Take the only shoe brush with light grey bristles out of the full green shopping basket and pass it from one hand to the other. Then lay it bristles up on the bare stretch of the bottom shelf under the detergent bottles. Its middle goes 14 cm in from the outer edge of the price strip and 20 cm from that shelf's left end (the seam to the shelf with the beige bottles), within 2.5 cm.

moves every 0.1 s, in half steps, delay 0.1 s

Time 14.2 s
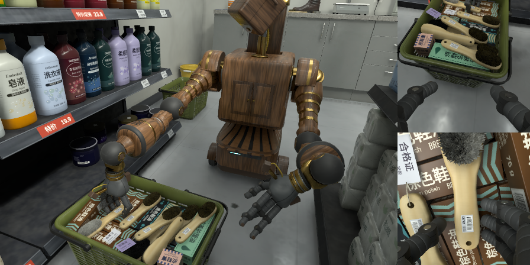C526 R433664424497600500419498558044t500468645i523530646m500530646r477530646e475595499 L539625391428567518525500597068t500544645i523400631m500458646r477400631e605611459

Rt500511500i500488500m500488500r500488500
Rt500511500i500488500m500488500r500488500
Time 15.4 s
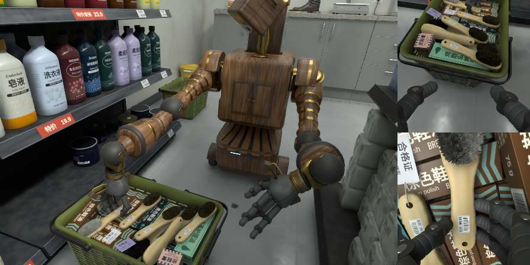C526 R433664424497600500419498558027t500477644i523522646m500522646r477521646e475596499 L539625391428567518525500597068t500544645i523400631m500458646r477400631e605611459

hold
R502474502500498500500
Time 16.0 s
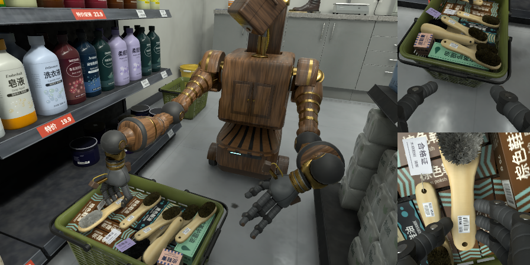C526 R435649425497600499415498553027t500477644i523522646m500522646r477521646e475601501 L539625391428567518525500597068t500544645i523400631m500458646r477400631e605611459

R542454489500460502500
R548480484500452502500 L500500498
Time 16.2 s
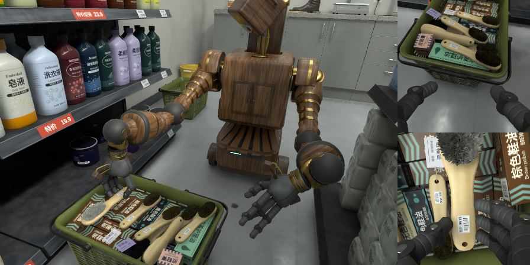C526 R439643424496600499408497540027t500477644i523521646m500522646r477521646e477602500 L539625391428567518525500597068t500544645i523400631m500458646r477400631e605611459

R549494480498448502500
R549500480498448502500 L502498500
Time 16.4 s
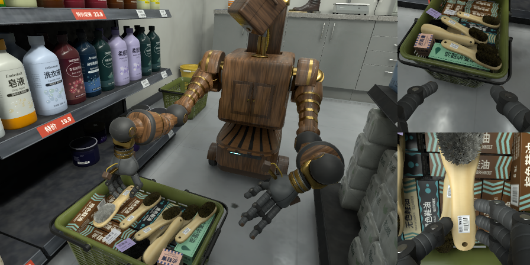C526 R443643422496600498403497526027t500477644i523521646m500522646r477521646e479603500 L539625391428567518525500597068t500544645i523400631m500458646r477400631e605611459

R549500480498448502500
R547500480498448502500
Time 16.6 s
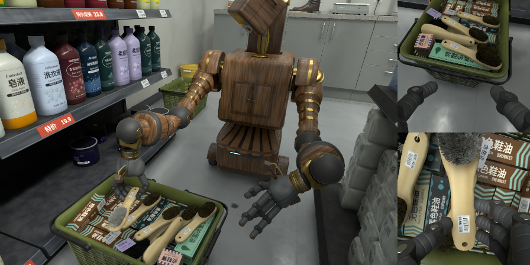C526 R449643420496600496400496506027t500477644i523521646m500522646r477521646e482605499 L539625391428567518525500597068t500544645i523400631m500458646r477400631e605611459

R545500482498450500500
R543498481498450500500
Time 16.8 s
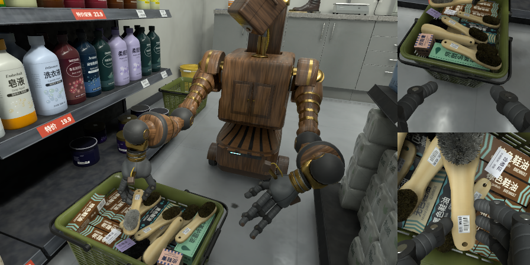C526 R455643417497600494402496481027t500477644i523521646m500522646r477521646e486606498 L539625391428567518525500597068t500544645i523400631m500458646r477400631e605611459

R545500482498448502500
R545500482496448501500 L500500500
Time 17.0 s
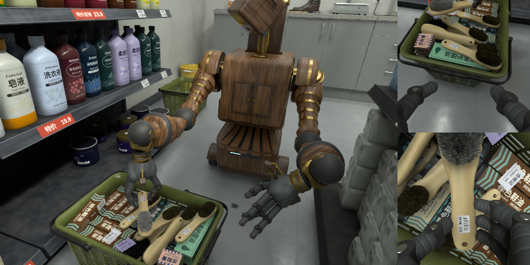C526 R460643415497600493408495462027t500477644i523521646m500522646r477521646e489606497 L539625391428567518525500597068t500544645i523400631m500458646r477400631e605611459

R545500482496450501500
R545500482498450502500
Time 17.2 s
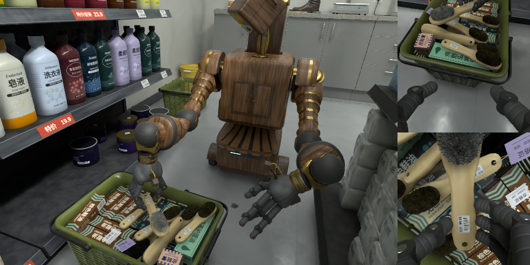C526 R465643413498600491417493444027t500477644i523521646m500522646r477521646e491607497 L539625391428567518525500597068t500544645i523400631m500458646r477400631e605611459

R547500480498448502500
R547500480498448502500
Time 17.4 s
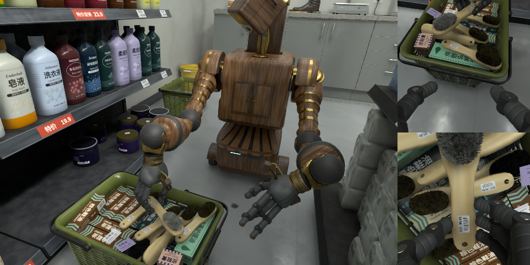C526 R469643411499600490427493433027t500477644i523521646m500522646r477521646e493607496 L539625391428567518525500597068t500544645i523400631m500458646r477400631e605611459

R551500480498450502500
R555506481498452504500
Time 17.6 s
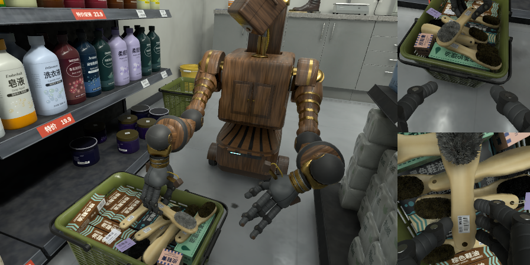C526 R474644409500599490442492419027t500477644i523521646m500522646r477521646e496606495 L539625391428567518525500597068t500544645i523400631m500458646r477400631e605611459

R561512480499456504500
R561518482501464504500
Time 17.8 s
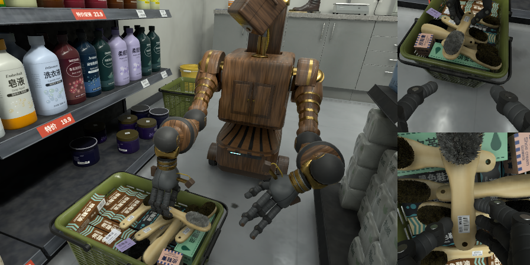C526 R481645406501599489457491410027t500477644i523521646m500522646r477521646e499606494 L539625391428567518525500597068t500544645i523400631m500458646r477400631e605611459

R557518483501470504500
R546518488499478504500
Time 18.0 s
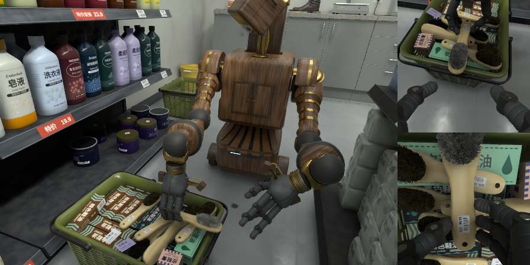C526 R489648404500600490472491404027t500477644i523521646m500522646r477521646e504604492 L539625391428567518525500597068t500544645i523400631m500458646r477400631e605611459

R533514492499484504500
R519508496
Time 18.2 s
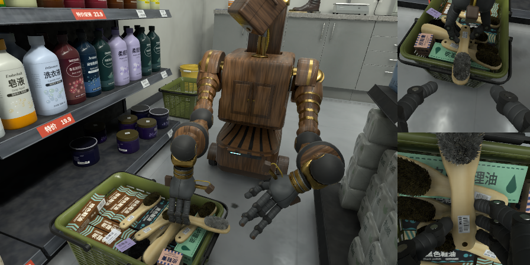C526 R492649403500600490478490403027t500477644i523521646m500522646r477521646e506604492 L539625391428567518525500597068t500544645i523400631m500458646r477400631e605611459

hold
hold
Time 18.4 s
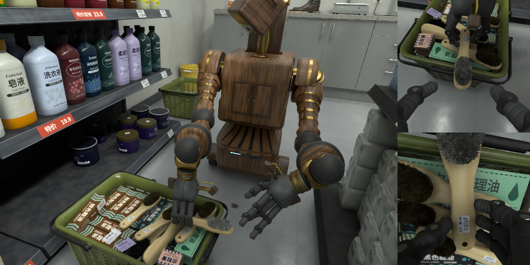C526 R494650403499600490480490403027t500477644i523521646m500522646r477521646e507604492 L539625391428567518525500597068t500544645i523400631m500458646r477400631e605611459

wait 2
R498504500
R498508500
